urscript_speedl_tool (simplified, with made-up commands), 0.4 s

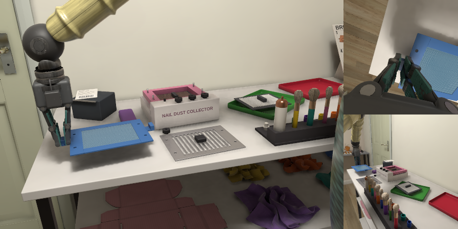R -293 310 670, 0 100 0, 95 0 32, 10. Base. Camera 387, -2 37 93, 100 4 0

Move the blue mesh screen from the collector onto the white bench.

speedl(in_tool([-0.021, 0.000, 0.103, 0.00, 0.00, 0.00]), a=5)
rq_move(255)
set_base([0.000, 0.000, 0.000])
